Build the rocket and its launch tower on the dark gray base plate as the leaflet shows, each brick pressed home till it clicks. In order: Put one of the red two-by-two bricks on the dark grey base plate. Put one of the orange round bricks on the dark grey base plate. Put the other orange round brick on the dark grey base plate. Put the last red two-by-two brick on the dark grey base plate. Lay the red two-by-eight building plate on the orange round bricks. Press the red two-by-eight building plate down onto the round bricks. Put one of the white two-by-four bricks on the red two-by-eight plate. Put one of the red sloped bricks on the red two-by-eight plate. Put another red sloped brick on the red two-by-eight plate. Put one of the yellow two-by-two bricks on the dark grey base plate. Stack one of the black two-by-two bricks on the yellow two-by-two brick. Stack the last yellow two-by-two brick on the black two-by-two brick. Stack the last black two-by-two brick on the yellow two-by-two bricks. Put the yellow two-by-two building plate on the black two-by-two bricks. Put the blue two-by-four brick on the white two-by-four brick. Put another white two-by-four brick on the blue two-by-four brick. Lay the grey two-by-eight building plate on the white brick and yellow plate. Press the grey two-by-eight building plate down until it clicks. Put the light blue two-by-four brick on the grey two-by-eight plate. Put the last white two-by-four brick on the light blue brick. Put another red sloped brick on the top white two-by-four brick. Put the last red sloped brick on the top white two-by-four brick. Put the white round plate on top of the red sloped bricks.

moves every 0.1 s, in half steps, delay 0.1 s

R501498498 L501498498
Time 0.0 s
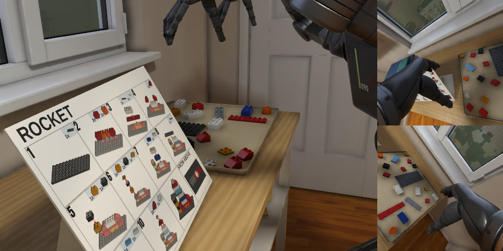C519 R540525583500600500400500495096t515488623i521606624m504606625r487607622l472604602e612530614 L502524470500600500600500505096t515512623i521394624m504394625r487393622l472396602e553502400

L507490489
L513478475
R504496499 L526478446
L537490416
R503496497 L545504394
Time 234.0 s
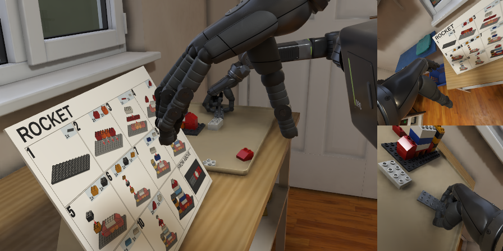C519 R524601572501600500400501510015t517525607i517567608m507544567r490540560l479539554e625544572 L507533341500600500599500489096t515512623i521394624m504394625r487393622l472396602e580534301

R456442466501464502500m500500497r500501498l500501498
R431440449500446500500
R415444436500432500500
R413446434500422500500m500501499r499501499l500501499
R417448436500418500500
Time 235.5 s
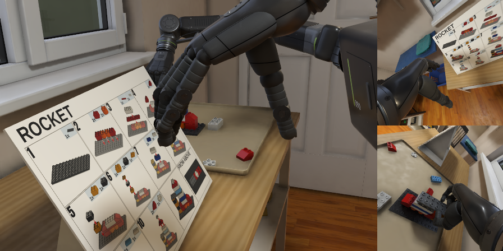C519 R480576539500600500469500405016t517525607i517567608m507545563r490542556l478542551e560526561 L507534341500600500599500489096t515512623i521394624m504394625r487393622l472396602e580534301

hold
hold
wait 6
R504498502
hold
hold
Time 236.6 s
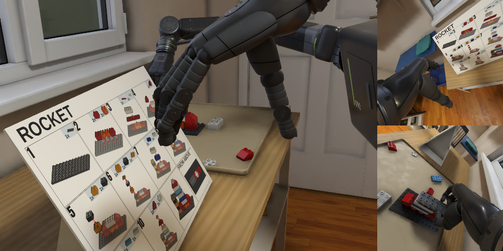C519 R480577539500600500469500405016t517525607i517567608m507545563r490542556l478542551e560527561 L507534341500600500599500489096t515512623i521394624m504394625r487393622l472396602e580534301

hold
R500498500499500493500
R500500500496498485500e471494478
R500502500496498483500
R500502500497500484500
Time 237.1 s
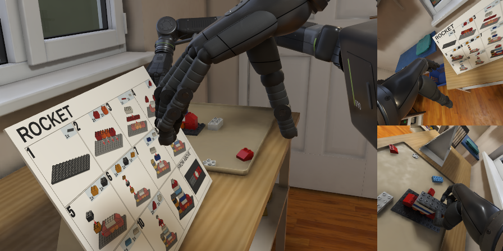C519 R480577540506600498470500405016t517525607i517567608m507545563r490542556l478542551e558527560 L507533341500600500599500489096t515512623i521394624m504394625r487393622l472396602e580534301

R503502500499500490500
R503500500
hold
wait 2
R500506500497500497500
R498514501496500495500
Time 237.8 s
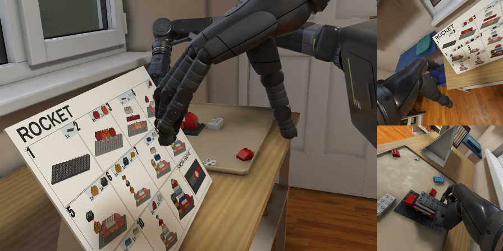C519 R480577540512599498470501405016t517525607i517567608m507545563r490542556l478542551e554527557 L507534341500600500599500489096t515512623i521394624m504394625r487393622l472396602e580534301

R498516501
R501510502
R507502499
R509498498
R505498503t499504498i501494499r500501500
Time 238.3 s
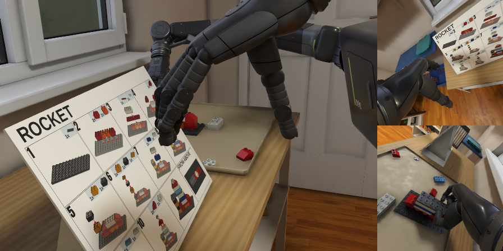C519 R480579539514599496470500405016t517525607i517567607m507545563r490542556l478542551e553528556 L507534341500600500599500489096t515512623i521394624m504394625r487393622l472396602e580534301

R498500507
R494500505
R492500499
R500500494
R510502494
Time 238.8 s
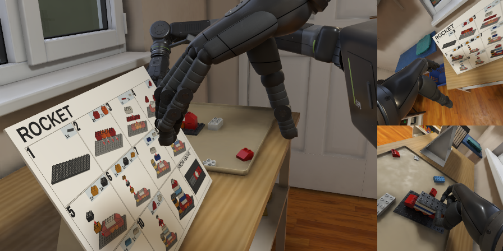C519 R479579540514599496470500405016t517525607i518567608m507545563r490543556l478542551e552528555 L507534341500600500599500489096t515512623i521394624m504394625r487393622l472396602e580534301

R512506498
R505512503
R501514504
R501516504
R503516503
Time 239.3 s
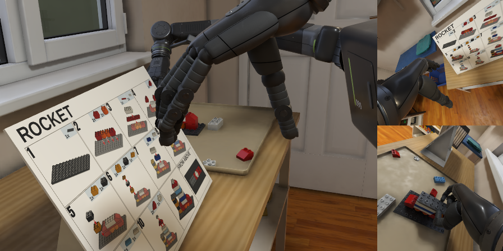C519 R480580539513599496470500405016t517525606i517568608m507545563r490543556l478542551e553529556 L507534340500600500599500489096t515512623i521394624m504394625r487393622l472396602e580534301

R503514503
R503500503
R503492503
R501492504
R500494503
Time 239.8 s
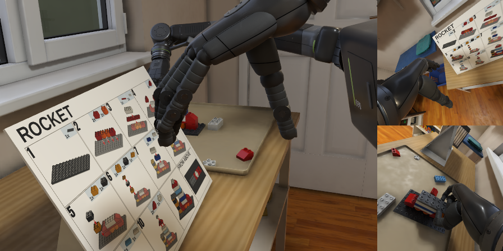C519 R480581539514599496470500405015t517526606i517568608m507545563r490543556l478542551e553529556 L507534341500600500599500489096t515512623i521394624m504394625r487393622l472396602e580534301

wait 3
Ri501492497
R503496500t500502499i501496498
R503494500t500500499i501500500
Rt500499500i500501500
R502494499t500498500i500501500
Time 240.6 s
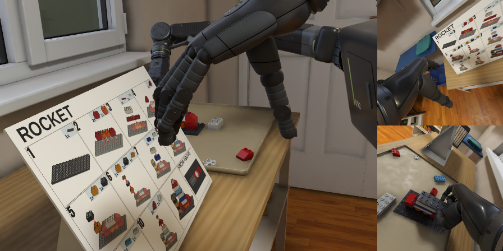C519 R480580540514599496470500405016t516526606i518569609m507545563r490543556l478542551e553529556 L507534341500600500599500489096t515512623i521394624m504394625r487393622l472396602e580534301

R502494499t499497500i499502499
Rt499497500i499503499
R501482502t500494500i499506499m500499504r500499502l501498502
R503462500m500500506r500498506l500499503
R503452500m500500506r500499505l501498506
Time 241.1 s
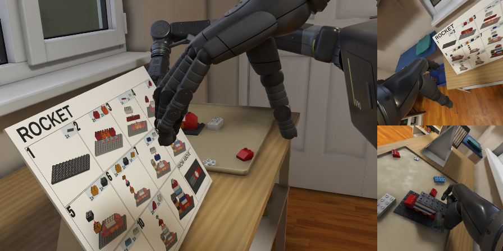C519 R480578540514599496470500405024t516520606i516574608m507544565r490542557l478541552e553528556 L507534341500600500599500489096t515512623i521394624m504394625r487393622l472396602e580534301

Rm500500506r500499503l500499504
Rm500499505r500500502
Rr500500502l500500502
Rr500500502
hold
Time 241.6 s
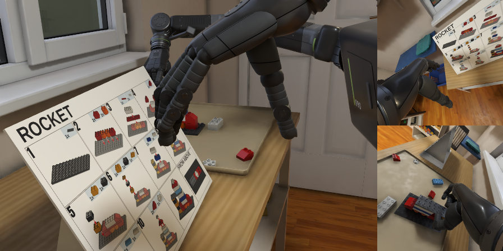C519 R480573540514599496470500405026t516518606i516576607m507543573r490541563l478540557e553526555 L507534341500600500599500489096t515512623i521394624m504394625r487393622l472396602e580534301

Rt500499504i500503506m499500505r500499501
Rt502492512i501513514m499501521r500499501l501499501
Rt499482517i503523516m498529544r500500502
Rt499474512i505523509m500555544r500500502
Rt499480505i505512503m501553527l500500501
Rt500488500i505503501m502536507
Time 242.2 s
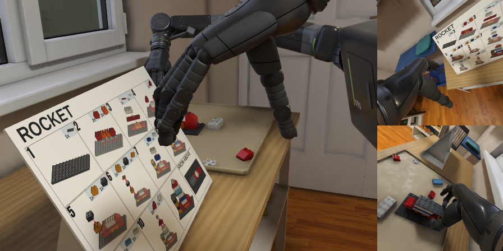C519 R480573540514599496470500405069t516500623i519600625m504569619r490540566l479539559e553526555 L507534341500600500599500489096t515512623i521394624m504394625r487393622l472396602e580534301

Rt499495499i503503500m501516500
hold
hold
R503488500501520502500t500507501i500496501m500497500e524486516
R504478499505540503500t500510502i500494501m500490500e548476532
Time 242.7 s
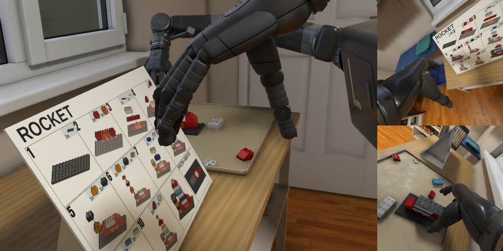C519 R480573540514599496470500405096t515488623i524605625m506606625r490540566l479539560e553526555 L507534341500600500599500489096t515512623i521394624m504394625r487393622l472396602e580534301

R508476501508560504500t500509501i500496500m500490500e569472544
R512482498508566504500i500501499m500495500e576478543
R512488498507572502500m500498500e572480539
R510490497507572502500i501504498
R510490497508574501500t500503500i501507498m500498500
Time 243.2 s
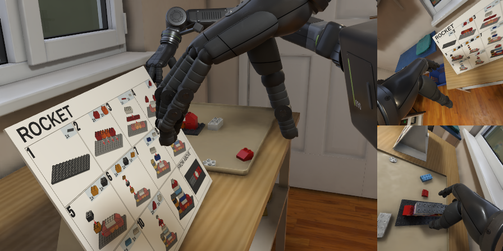C519 R481570539510599496432505427082t515499624i523595627m506596625r490540566l479539560e567521564 L507534341500600500599500489096t515512623i521394624m504394625r487393622l472396602e580534301

R512492495508572501500t500512501i500503499m500494500r500500498l500500498
R512494495509572498500t500499500i500503498m500499500r499500500l501500500
R512494495507572496500i500502499m500501500r500500501
R512498495506572495500i501504498m500503500r500500501l500500501e508492501
R513500497506572495500t500498500i501505498e499496498
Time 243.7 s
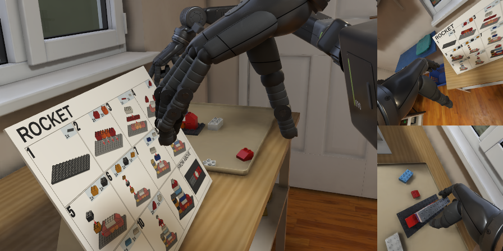C519 R483569539510600498403509478078t515501625i523595627m506594625r490540566l479539559e577516567 L507534341500600500599500489096t515512623i521394624m504394625r487393622l472396602e580534301

R510510499506568495500e488498495
R507514499505560496500e484488490
R506524498503538497500t500508501i500505499m500496500r500500499l500500499
R506526498t500518501i499500500m500491500r500500497l501500497
R507526499t501528499i499494501m500487499
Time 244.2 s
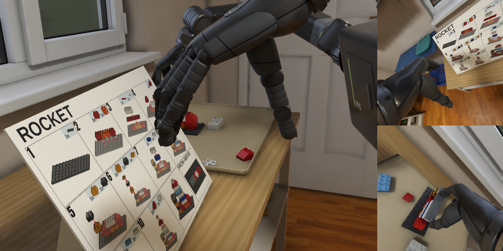C519 R485571538511599496405512527080t515500625i524596627m506594625r490540566l478539560e575515566 L507534341500600500599500489096t515512623i521394624m504394625r487393622l472396602e580534301

R510530499t501520499i500492502m500489500r500500497l501501497
R511534501t500483499i501499498m500507501r500500502l500500502e497524505
R511534501i501500497m500512501r500500502l500500502e497524505
R508524504i501500496m500514500
R501508504i501497498m500514501r500500501l500500501
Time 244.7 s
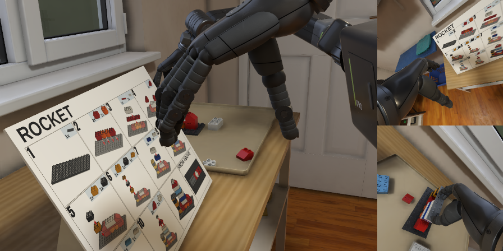C519 R486573537508600497405508529072t516506626i524599625m506587625r490540565l479539558e576518567 L508534340500600500599500489096t515512623i521394624m504394625r487393622l472396602e580534301

R497494505i500495500m500514501
R495482507498500491500i500495501m500515501
R508470501i500494502m500513500
R526464494i500499502
R554472483m500496500
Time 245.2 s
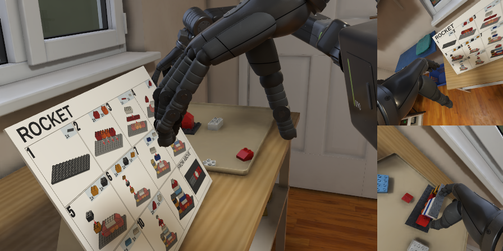C519 R486571538512599497405512529085t515499625i524594624m506603625r490540566l479539559e575517567 L507534341500600500599500489096t515512623i521394624m504394625r487393622l472396602e580534301

R570490480m500492500
R562508484m500492500
R541522489
R522532495
R510534497e505508503
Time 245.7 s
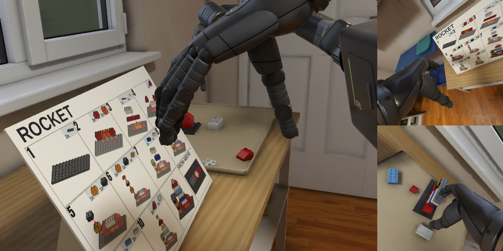C519 R498569534512599497405512529081t515499625i524595625m506596625r490540566l479539559e583520570 L507533341500600500599500489096t515512623i521394624m504394625r487393622l472396602e580534301

R507528499e504502502
R510532499
R510536499
R510540499m501499502
R506526500
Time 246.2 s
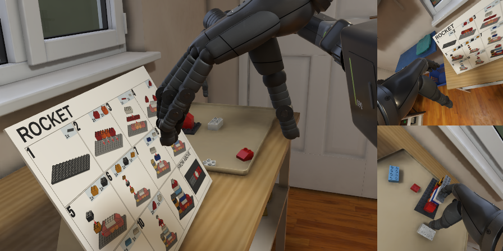C519 R499573534508600498405508529082t515499625i524596625m505596624r490540566l479539559e585521571 L508534340500600500599500489096t515512623i521394624m504394625r487393622l472396602e580534301

R503512503
R498498504i500498501m502498503
R495486504
R497476503
R500468500
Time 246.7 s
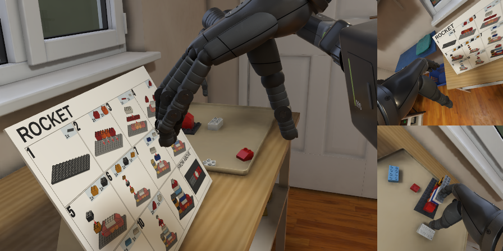C519 R498572534510599497405511529081t515499625i524595626m507595626r490540566l479539559e584521571 L507534341500600500599500489096t515512623i521394624m504394625r487393622l472396602e580534301

R503474500i500501499m499500499
R504486499
hold
hold
hold
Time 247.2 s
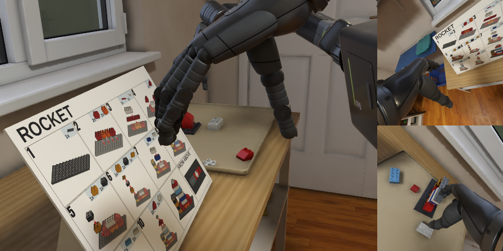C519 R498568534512599496405513529081t515499625i524595625m506595626r490540566l479539559e584519570 L507533341500600500599500489096t515512623i521394624m504394625r487393622l472396602e580534301

R483488511
R463482524
R436490539e463482484
R424506546e455484481
R434522540
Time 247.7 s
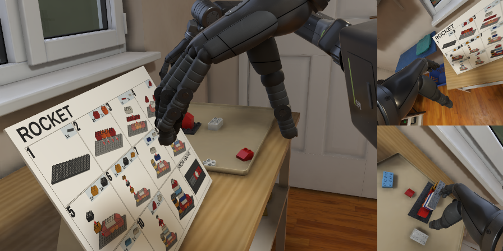C519 R490566539512599496405513529081t515499625i524595625m506595626r490540566l479539559e580518569 L507533341500600500599500489096t515512623i521394624m504394625r487393622l472396602e580534301

R457532526500500503500
R483534511
R498530504
R504524502
R506518500
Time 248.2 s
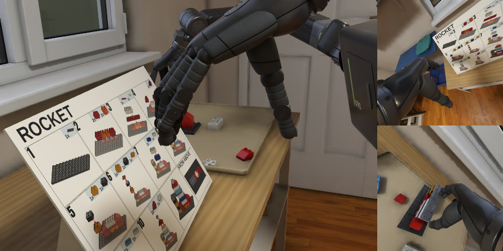C519 R482573543511599496405512528081t515499625i524595625m506595626r490540566l479539559e574518567 L507533341500600500599500489096t515512623i521394624m504394625r487393622l472396602e580534301

R507522499i500499501
R507524499
R506514500
R503502503
R498490504i500497501
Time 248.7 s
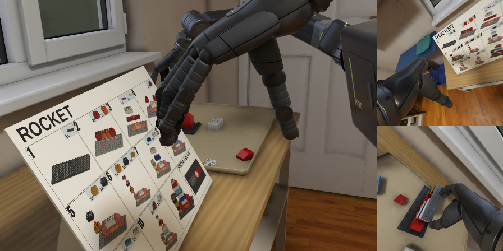C519 R483573543509600496405509529082t515499625i524597625m506595626r490540566l479539559e575519567 L507534340500600500599500489096t515512623i521394624m504394625r487393622l472396602e580534301

R498480504
R512470498i500497501
R532462491i500499500
R560472484i500501500e540496513
R575490481
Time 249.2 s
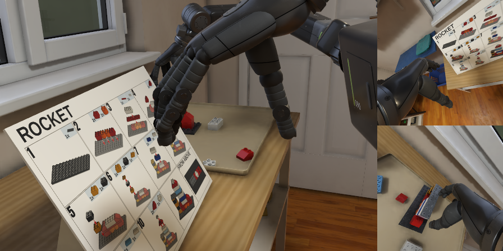C519 R485568542511599496405512529080t515499625i524593626m506595626r490540566l479539559e576518567 L507534341500600500599500489096t515512623i521394624m504394625r487393622l472396602e580534301

R567512483
R543524489
R522530495
R512530498
R507524499
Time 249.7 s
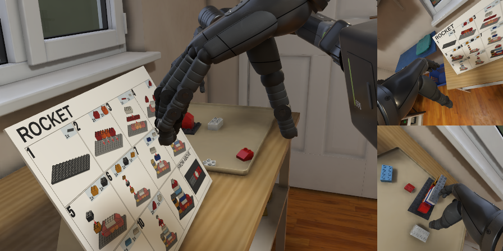C519 R497572539511599496405512529081t515499625i524595626m506595626r490540566l479539559e585521571 L507534341500600500599500489096t515512623i521394624m504394625r487393622l472396602e580534301

R507522499
R507526499i501500500
R507530499i501499500
R504520502i501498500
R500508503499500490500
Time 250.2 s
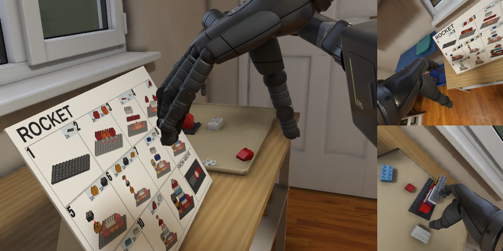C519 R497573539507600497405508529082t515499625i523597625m506595626r490540566l479539559e587523572 L508533340500600500599500489096t515512623i521394624m504394625r487393622l472396602e580534301

R495496504i502496500
R493484504
R497474503i501497500
R503466500i500500501e496484495
R504474499e500486497
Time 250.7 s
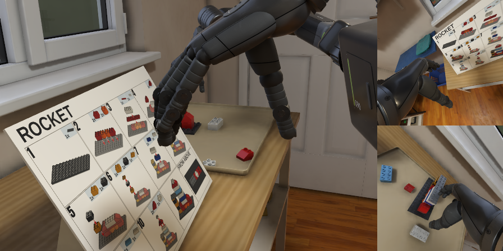C519 R496570540511599496405512529080t515499625i525594625m506595626r490540566l479539559e585522571 L507534341500600500599500489096t515512623i521394624m504394625r487393622l472396602e580534301

Ri499501500
hold
hold
hold
R486488499
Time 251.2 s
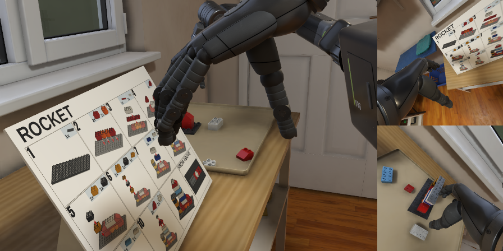C519 R497568539512599496405512529081t515499625i524595625m506595626r490540566l479539559e585520571 L507534341500600500599500489096t515512623i521394624m504394625r487393622l472396602e580534301

R467482499
R443490498
R432508497
R443524498
R463530500e467496486
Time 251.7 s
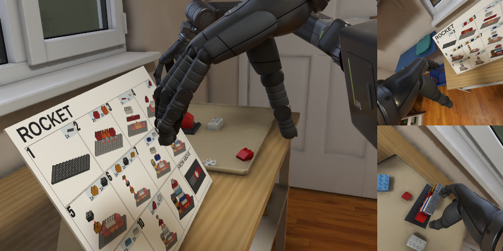C519 R486567539512599496405513529081t515499625i524595625m506595626r490540566l479539559e577517567 L507534341500600500599500489096t515512623i521394624m504394625r487393622l472396602e580534301

R487534500
R500532500
R507530499
R510532499m500501500
R512538498
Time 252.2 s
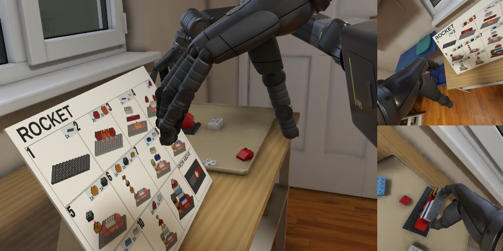C519 R483573539509600497405510529081t515499625i523595625m506594624r490540566l479539559e573517566 L508533340500600500599500489096t515512623i521394624m504394625r487393622l472396602e580534301

R513542500m501501501
R507530502m501500502
R503514503
R497498505i501498501m502499503
R498484504
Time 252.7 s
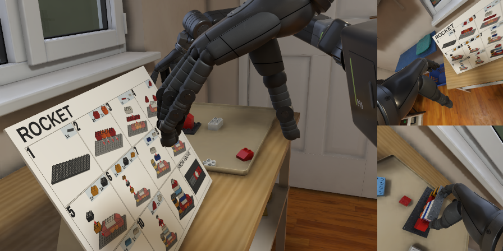C519 R483573539508600498405508529082t515499625i523596625m506595624r490540566l479539559e574518567 L508534340500600500599500489096t515512623i521394624m504394625r487393622l472396602e580534301

R511474501
R529464494e519488504
R555472485m499500500e536492512
R571488482m499500499
R562510484
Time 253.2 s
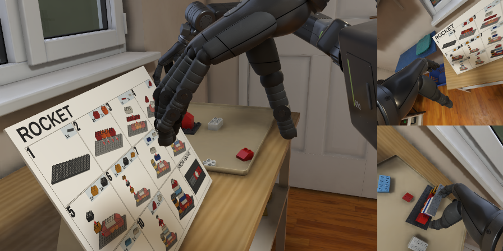C519 R489568537511599497405512529081t515499625i524595626m507595626r490540566l479539559e577517567 L507534341500600500599500489096t515512623i521394624m504394625r487393622l472396602e580534301

R540524492
R522532495
R512534498
R509530498
R509528498
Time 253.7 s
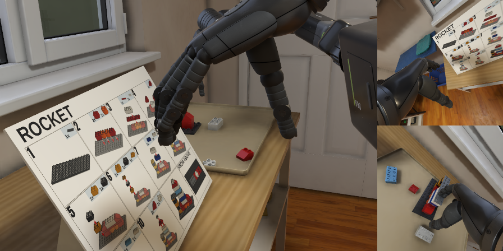C519 R496573535511599497405511529080t515499625i524594626m506595625r490540566l479539559e583520570 L507533341500600500599500489096t515512623i521394624m504394625r487393622l472396602e580534301

R510536499i500501499
R510538499i500501500
R504526502
R501508504
R495494507
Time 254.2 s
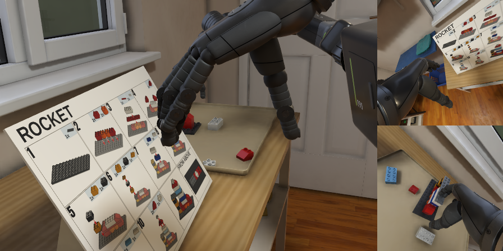C519 R497574535507600498405507529082t515499625i523596625m506596624r490540566l479539559e584522571 L508534340500600500599500489096t515512623i521394624m504394625r487393622l472396602e580534301

R492480506m501498502e488480492
R495470504
R500464500
R504474499m500500499
hold
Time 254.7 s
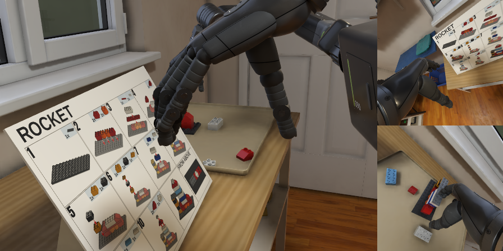C519 R496569535511599496405512529081t515499625i524595626m507594626r490540566l479539559e583519570 L507533341500600500599500489096t515512623i521394624m504394625r487393622l472396602e579534301

hold
hold
R485488504
R469482510
R448488515
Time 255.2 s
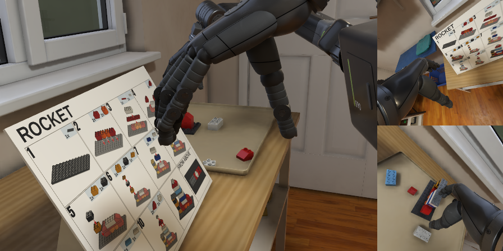C519 R494567536512599496405512529081t515499625i524596626m507595625r490540566l479539559e582518569 L507533341500600500599500489096t515512623i521394624m504394625r487393622l472396602e579534301

R437508519
R443522517
R463530513
R487534506i500499500e489504496
R501536502
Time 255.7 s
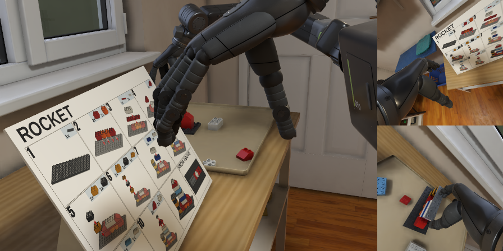C519 R482570539512599496405513529081t515499625i524596626m507595625r490540566l479539559e573517566 L507534341500600500599500489096t515512623i521394624m504394625r487393622l472396602e580534301

R509532498
R512534498
R513542497m500501501
R513546500
R508532501
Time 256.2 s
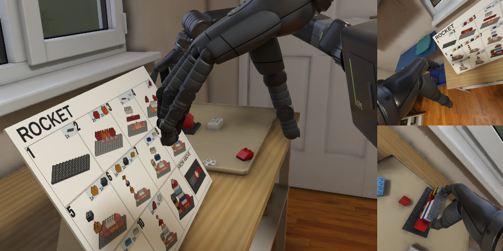C519 R483573539507600498405507529082t515499625i523597625m505596623r490540566l479539559e574518566 L508533340500600500599500489096t515512623i521394624m504394625r487393622l472396602e580534301

R503512503m501500504
R498496504
R498482504i500497500m501500504
R511472501i500499500
R529464494m501502501
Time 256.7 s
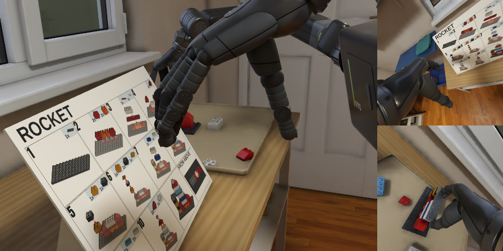C519 R482572539510599497405511529081t515499625i524594625m506595627r490540566l479539559e573518566 L507534341500600500599500489096t515512623i521394624m504394625r487393622l472396602e579534301

R555470485i500501500m500500499e537494513
R571488482e547504518
R561510485m500499498e540510516
R542526491m500500499
R522534495
